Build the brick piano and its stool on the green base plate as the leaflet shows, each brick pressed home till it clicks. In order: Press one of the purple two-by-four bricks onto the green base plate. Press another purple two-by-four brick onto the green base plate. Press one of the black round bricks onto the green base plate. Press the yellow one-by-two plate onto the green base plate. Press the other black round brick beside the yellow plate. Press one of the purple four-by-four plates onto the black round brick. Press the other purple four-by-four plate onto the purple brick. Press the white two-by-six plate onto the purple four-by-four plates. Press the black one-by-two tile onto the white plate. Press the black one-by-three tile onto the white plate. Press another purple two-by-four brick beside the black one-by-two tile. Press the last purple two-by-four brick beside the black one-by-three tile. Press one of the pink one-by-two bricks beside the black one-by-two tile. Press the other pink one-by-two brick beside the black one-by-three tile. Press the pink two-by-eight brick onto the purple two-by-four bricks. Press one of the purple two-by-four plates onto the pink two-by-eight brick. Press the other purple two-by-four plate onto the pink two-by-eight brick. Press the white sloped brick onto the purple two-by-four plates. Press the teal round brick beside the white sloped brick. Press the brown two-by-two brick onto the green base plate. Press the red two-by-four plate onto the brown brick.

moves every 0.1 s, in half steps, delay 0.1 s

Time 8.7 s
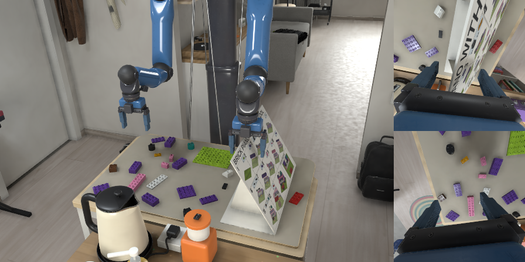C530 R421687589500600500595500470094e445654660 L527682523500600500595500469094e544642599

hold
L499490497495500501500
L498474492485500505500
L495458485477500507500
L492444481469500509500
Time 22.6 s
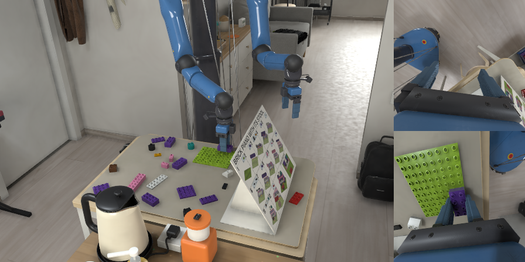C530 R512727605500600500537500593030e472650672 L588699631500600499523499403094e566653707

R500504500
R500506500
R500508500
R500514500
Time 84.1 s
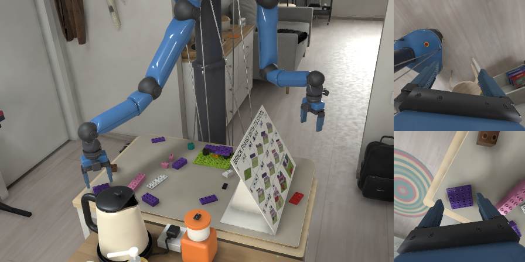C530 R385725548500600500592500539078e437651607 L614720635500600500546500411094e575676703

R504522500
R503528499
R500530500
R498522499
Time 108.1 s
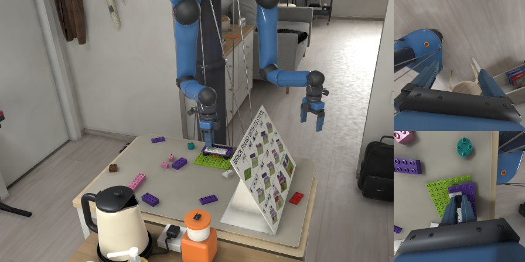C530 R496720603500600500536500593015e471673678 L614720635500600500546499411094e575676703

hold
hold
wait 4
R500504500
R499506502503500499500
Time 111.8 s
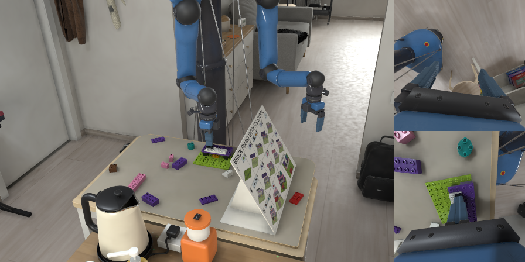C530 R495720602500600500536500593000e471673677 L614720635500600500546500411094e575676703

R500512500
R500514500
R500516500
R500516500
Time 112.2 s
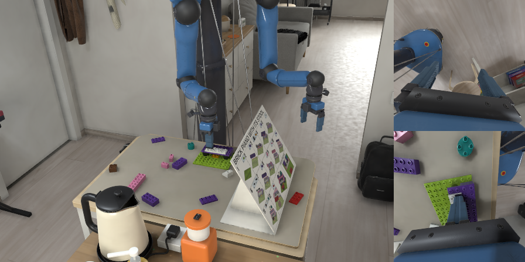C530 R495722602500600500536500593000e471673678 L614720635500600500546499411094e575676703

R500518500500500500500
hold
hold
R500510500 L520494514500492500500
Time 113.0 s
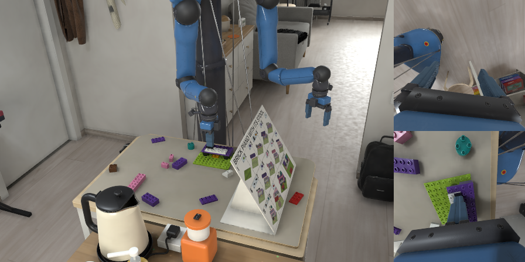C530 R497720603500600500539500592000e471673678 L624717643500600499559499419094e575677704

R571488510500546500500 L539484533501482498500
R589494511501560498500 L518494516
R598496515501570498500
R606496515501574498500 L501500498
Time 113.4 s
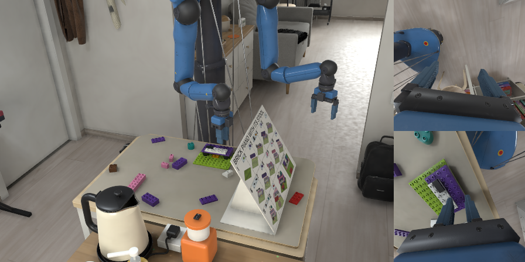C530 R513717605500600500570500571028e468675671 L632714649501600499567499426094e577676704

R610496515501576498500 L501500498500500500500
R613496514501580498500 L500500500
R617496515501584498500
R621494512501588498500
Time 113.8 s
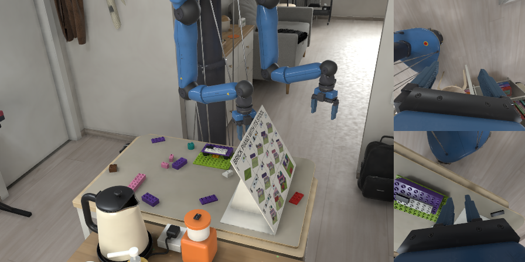C530 R537716608500600500598500520028e474676658 L632714648501600500567499426094e577676703

R626494504501590498500
R629494491501592498500
R626494478500592500500
R621494466500590500500
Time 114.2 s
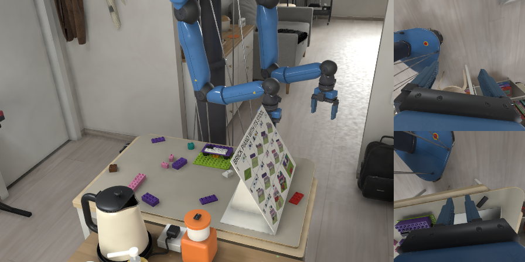C530 R564715608499600500589501454028e493675646 L632714649501600500567499426094e577676703

R615494457499584497500
R602494459499574497500
R572496469499556497500
R541498478497536501500
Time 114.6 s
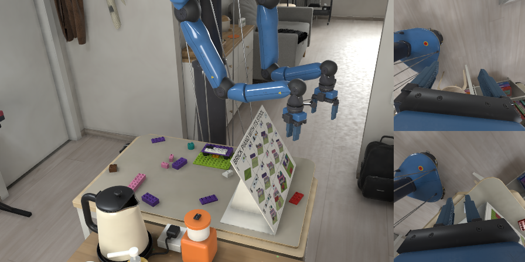C530 R587714600499600500548501412028e515667636 L632714648501600500567499426094e577676703

R509504485495516509500
R487508487490504517500
R475514487487500525500
R471516487487498529500
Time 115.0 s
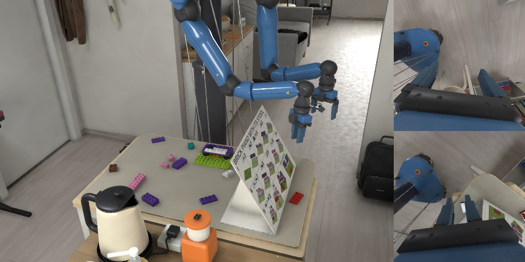C530 R588716597490599495538499407028e522663634 L631714649501600500567499426094e577676703

R470514484486496531500
R467514485485496533500
R469514486485496533500
R471514487486496531500
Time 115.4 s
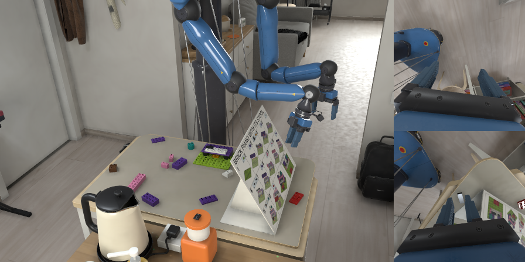C530 R581720593466593484540499408028e527660634 L632714648501600500567499426094e577676703

R477510488489496526500
R482506491493496519500
R490502497497498510500
hold
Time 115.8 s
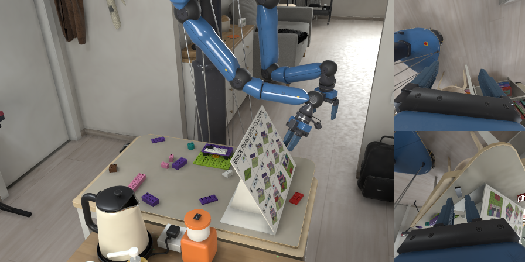C530 R577722591451584477543500410028e532657633 L632714648501600500567499426094e577676703

hold
hold
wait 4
R498500499
L499498502
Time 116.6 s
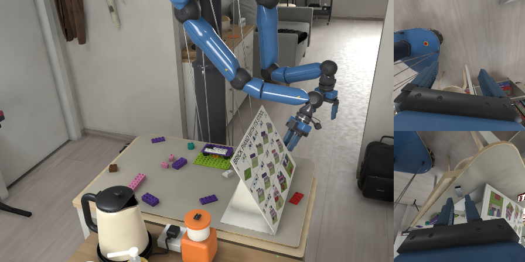C530 R577722591451584477543500410028e532656633 L632714648501600500567499426094e577676703

hold
hold
R498504499
R493510496
R487518494
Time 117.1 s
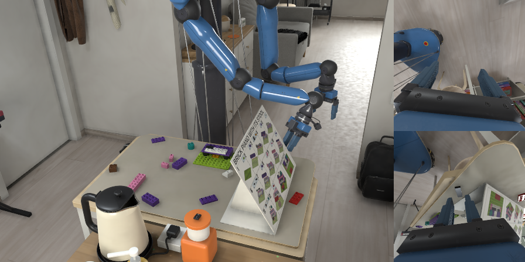C530 R576722591451584477543500410028e532656633 L631714649501600500567499426094e577676704

R484524492
R484528492
R484528492
R487522494
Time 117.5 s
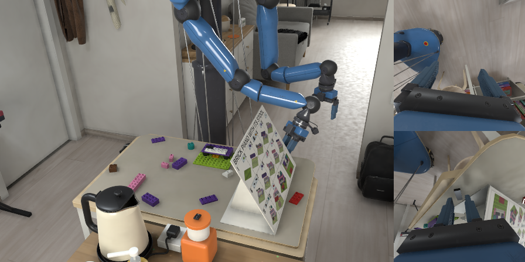C530 R573727589451584477543500410028e530657633 L631714649501600500567499426094e577676704

R490514497
hold
hold
R500500500500500500472
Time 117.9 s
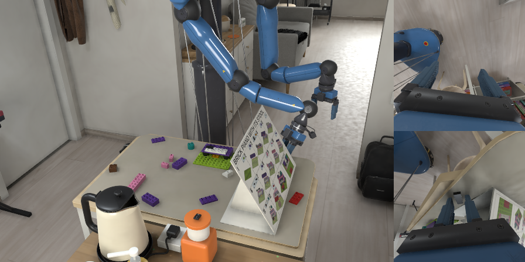C530 R571731589451584477543500410028e529658632 L631714649501600500567499426094e577676704

hold
hold
hold
hold
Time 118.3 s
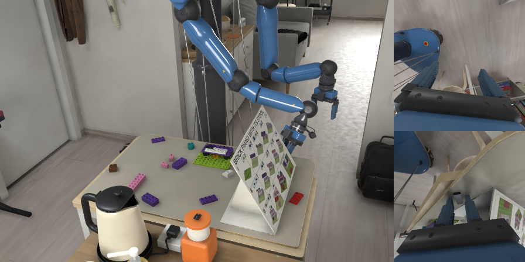C530 R571731589451584477543500410023e529658632 L631714649501600500567499426094e577676704

hold
hold
hold
R497478505500498500500
R491458511500494500500
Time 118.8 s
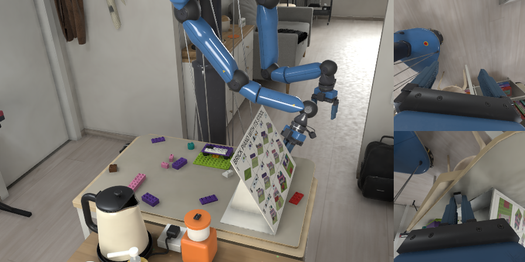C530 R571730589451584477543500410014e529658632 L632714649501600500567499426094e577676704

R475460522499484502500
R458472538499476502500
R445482553499468502500
R435488561499464502500
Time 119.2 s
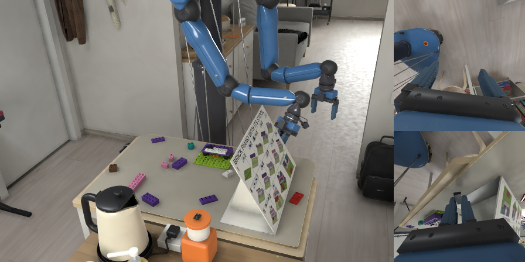C530 R565722595455584470555499417014e519666639 L632714649500600500567499426094e577676704

R428492557502466501500
R425494546502468501500
R417494529499470502500
R409494511499474502500
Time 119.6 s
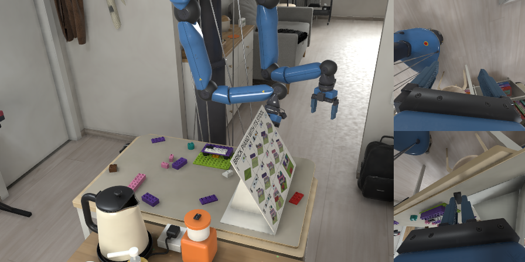C530 R549720606464584459575500434014e496675649 L631714649501600500567499426094e577676704

R414494488500478500500
R424494468500484500500
R433494445499490502500
R439494431499494502500
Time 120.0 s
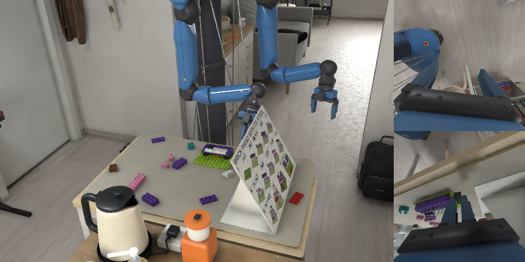C530 R531719602471584455584500445014e475677655 L631714649501600499567499426094e577676704

R444496422
R449498418
R451502414
R455504412
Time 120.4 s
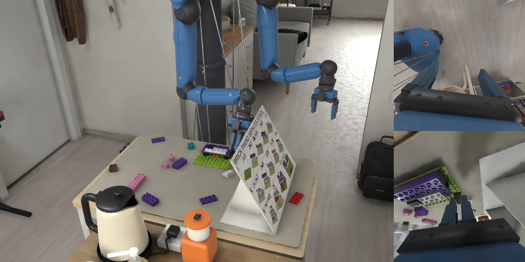C530 R519718585471584454585500447014e472676659 L632714649501600499567499426094e577676704

R457508413499502502500
R458508411
R459508410500504500500
R462512412498504499500
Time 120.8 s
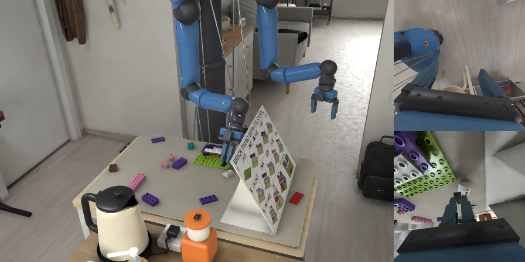C530 R509720566470584455584500446014e477677656 L631714649501600499567499426094e577676704

R466524421498504499500
R470536433
R482542456
R494538480
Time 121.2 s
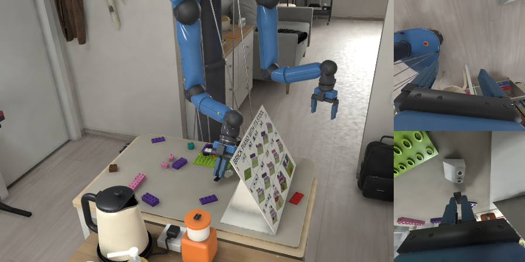C530 R502726550470584455583500444014e482676648 L631714649501600500567499426094e577676704

R500522493
R500508500500500500513
hold
hold
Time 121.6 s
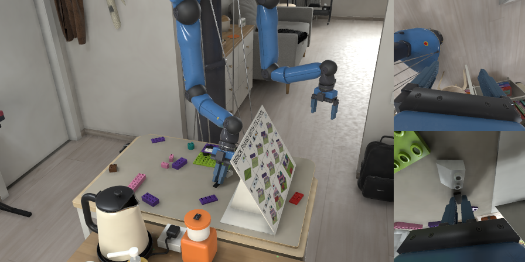C530 R501731548470584455583500444014e483676646 L631714649501600500567499426094e577676704

hold
hold
hold
R513466517
R523436532503502499500
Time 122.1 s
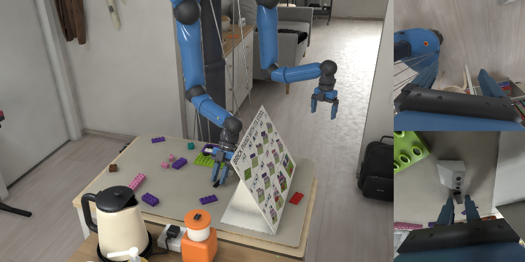C530 R501731548470584455583500444027e483676646 L631714649501600500567499426094e577676704

R514456523512500491503
R502490501525500482500
R492506486531500479500
R488510481531500479500
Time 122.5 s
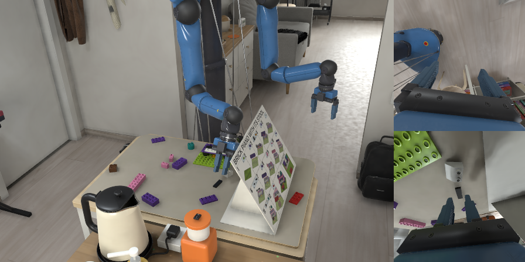C530 R504722552475590463583499444030e483676645 L632714649501600499567499426094e577676704

R487508483531500479500
R491504488531500479500
R494502494531500479500
R498502499530500481500
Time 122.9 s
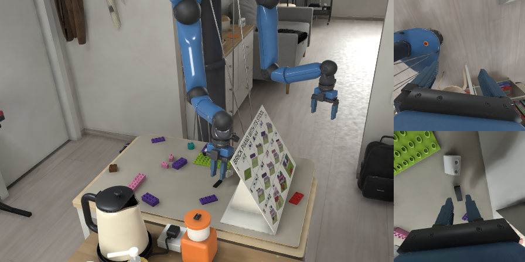C530 R502724549491599486583500444030e485674633 L631714649501600500567499426094e577676704

R500500500519500488500
hold
hold
hold
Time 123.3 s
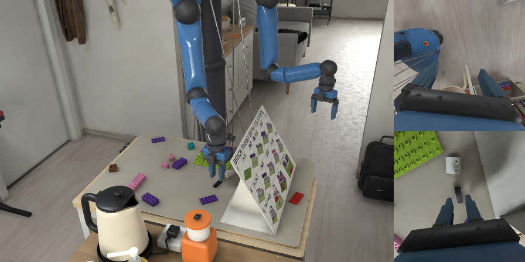C530 R502725548500600500583500444030e485672626 L631714649501600500567499426094e577676704

hold
R501512503500502500500
R501526503
R500530500
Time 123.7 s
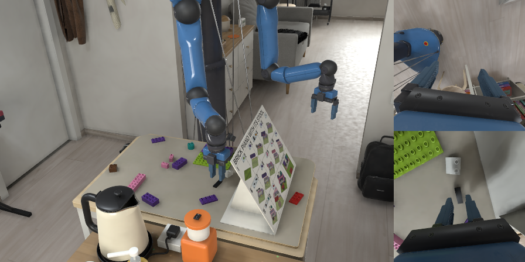C530 R502725549500600500582500443030e485672627 L631714649501600500567499426094e577676704

R500530500
R500522500
R500512500
hold
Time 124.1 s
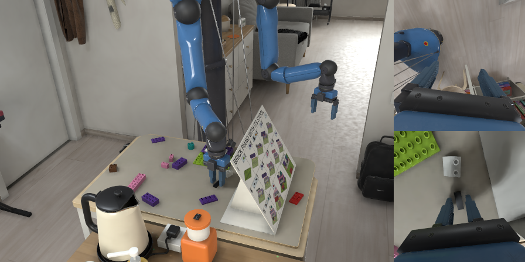C530 R502732549500600500582500443030e485672627 L631714649501600500567499426094e577676704

hold
R500500500500500500469
hold
hold
hold
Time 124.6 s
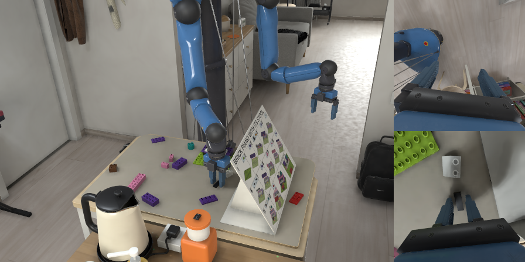C530 R502732549500600500582500443027e485672627 L631714649501600500567499426094e577676704

hold
hold
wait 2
R500476504500498500500
R501454510500490500500
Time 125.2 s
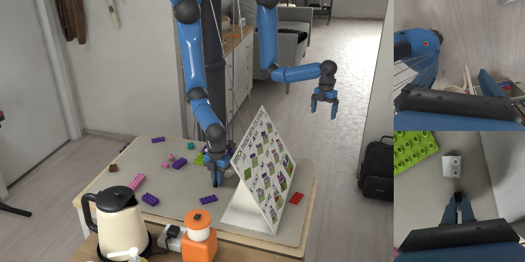C530 R502732549500600500582500443015e485672627 L631714649501600500567499426094e577676704

R503456525500474500500
R506468544500454500500
R509478566500432500500
R510484583500414500500
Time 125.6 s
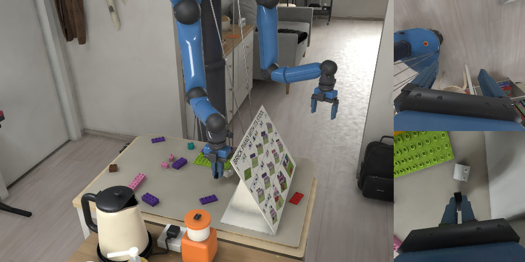C530 R503724554500600500592500461015e484674632 L631714649501600500567499426094e577676704

R513486592502404501500
R513484594502400501500
R513484594500398500500
R511488593500400500500
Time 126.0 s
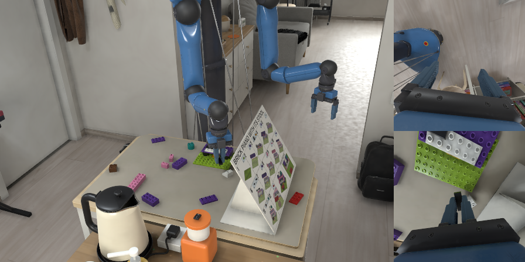C530 R505720573500600500596500529015e481676648 L631714649501600500567499426094e577676704

R511494586502406501500
R510498576503416499500
R507506558503438499500
R505512538500460500500
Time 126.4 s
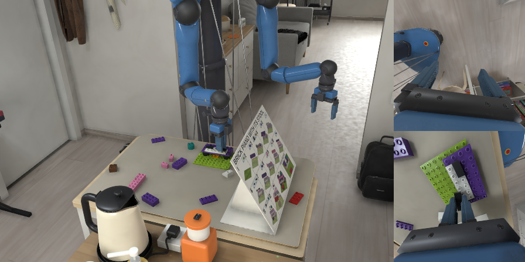C530 R508718592500600500553500585015e474676663 L631714649501600500567499426094e577676704

R503510518500480500500
hold
hold
R501500498500500500500
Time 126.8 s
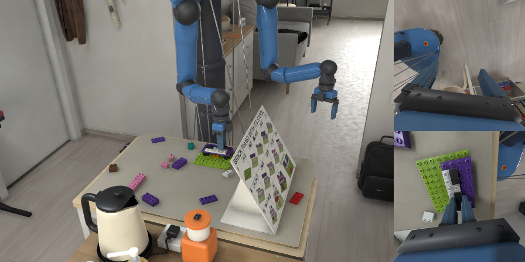C530 R508720598500600500536500593015e472675667 L631714649501600500567499426094e577676704

hold
hold
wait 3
R500502500
R500506500
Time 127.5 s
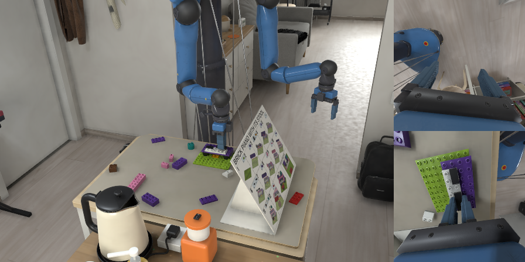C530 R509720597500600500536500593015e472675667 L631714649501600500567499426094e577676704

R500510500
R500510500
R500506500
hold
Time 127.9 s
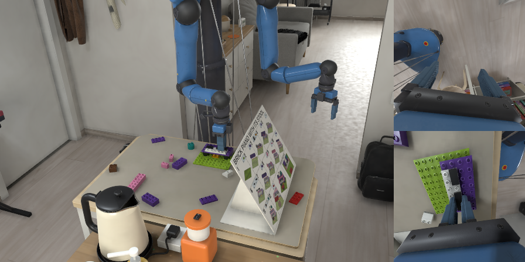C530 R509722597500600500536500593015e472675667 L631714649501600500567499426094e577676704

R499504502
hold
hold
R500502500502500501510
R500500500502500501506
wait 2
